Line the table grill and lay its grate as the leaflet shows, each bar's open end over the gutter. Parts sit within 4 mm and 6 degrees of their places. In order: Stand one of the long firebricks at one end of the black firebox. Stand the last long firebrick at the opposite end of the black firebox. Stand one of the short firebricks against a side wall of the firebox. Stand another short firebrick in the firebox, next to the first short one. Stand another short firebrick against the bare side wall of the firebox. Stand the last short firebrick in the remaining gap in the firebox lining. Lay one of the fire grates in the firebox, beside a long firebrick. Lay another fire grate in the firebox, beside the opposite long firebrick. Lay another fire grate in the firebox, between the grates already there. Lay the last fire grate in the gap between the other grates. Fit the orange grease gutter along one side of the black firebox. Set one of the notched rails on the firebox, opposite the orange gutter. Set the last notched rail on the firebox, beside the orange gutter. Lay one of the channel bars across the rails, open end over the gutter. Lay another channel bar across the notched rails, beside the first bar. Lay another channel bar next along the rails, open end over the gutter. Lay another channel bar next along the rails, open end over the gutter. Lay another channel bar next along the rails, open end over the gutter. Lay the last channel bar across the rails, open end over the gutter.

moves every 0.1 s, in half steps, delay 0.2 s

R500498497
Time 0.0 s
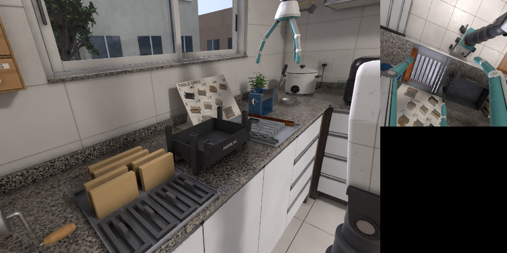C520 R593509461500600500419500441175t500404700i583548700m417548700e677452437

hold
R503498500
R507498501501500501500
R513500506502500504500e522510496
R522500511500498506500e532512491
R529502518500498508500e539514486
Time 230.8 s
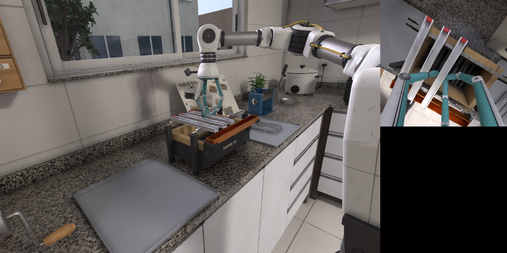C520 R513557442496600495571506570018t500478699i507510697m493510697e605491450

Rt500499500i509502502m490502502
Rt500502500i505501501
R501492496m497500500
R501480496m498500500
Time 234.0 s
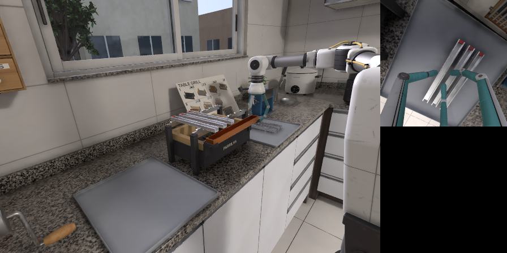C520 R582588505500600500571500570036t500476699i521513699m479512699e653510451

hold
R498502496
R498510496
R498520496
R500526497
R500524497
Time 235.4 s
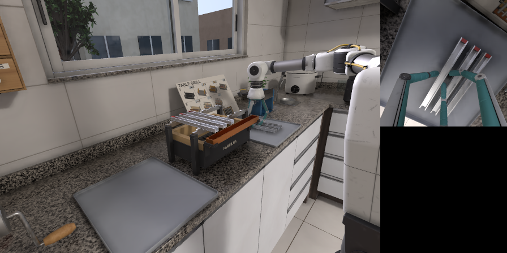C520 R581595505500600500571500570029t500480699i518511699m481511699e653513451

Rt500499500m503497500
Rt500502499i500499500m500499500
Rt500511498i491494498m506496498
Rt500517495i483490494m514491494
R500486497t500519494i481487493m519487492
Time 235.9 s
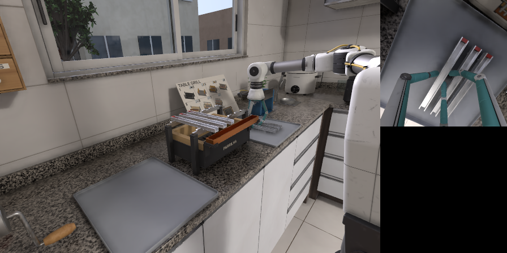C520 R581595505500600500571500570028t500479700i518511699m484510700e652513451

R498470496i487487494m514486493
R497442495i495487497m507487496
R492416491t500517494i491489495m509489495
R485390484
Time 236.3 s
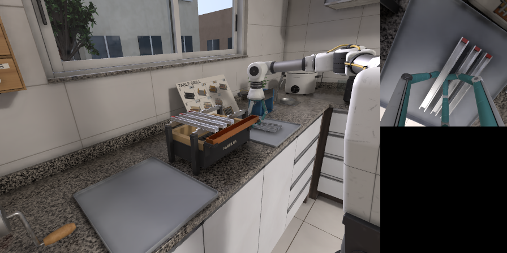C520 R581594505500600500571500570014t500482699i506509696m494509696e653512451

R474370475e486450498
R462362461499500501500
R450364451
R437374436497500500500
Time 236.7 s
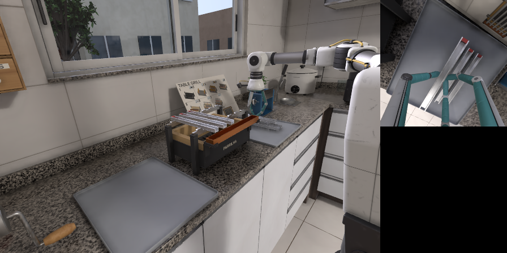C520 R579581503499600500571500570014t500482699i506510696m495510696e652508451

R423386427497500500500
R413402415497500500500
R405418408
R399432403497500503500e441464504
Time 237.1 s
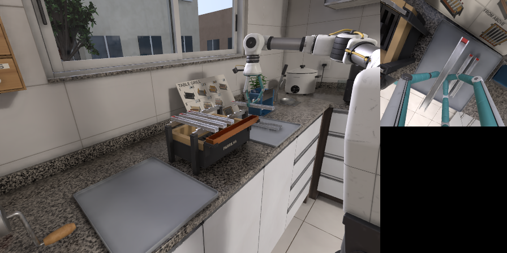C520 R571561495499600499571501570014t500482699i505510696m495510696e648500451

R396446400
R392454396
R390460395
R390464395497500503500
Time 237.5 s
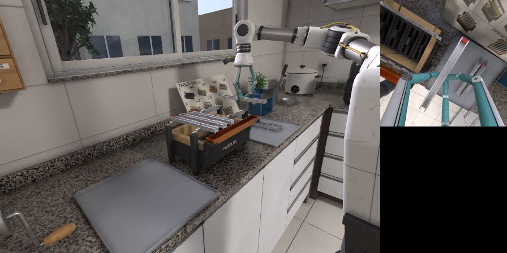C520 R556550481498600498571503570014t500482699i505510696m495510696e639494451

R390468395
R390478395e417478494
R396492397e416482492
R413516412e430492494
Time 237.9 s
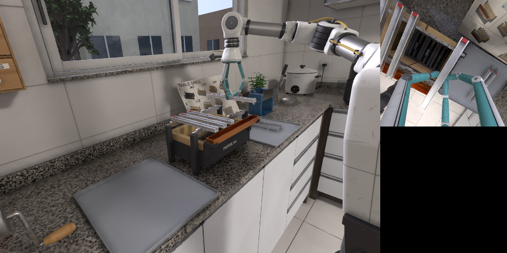C520 R539544466497600497571504570014t500482699i505510696m495510696e626490451

R434534433499500501500
R459542459
R480538477
R492524491
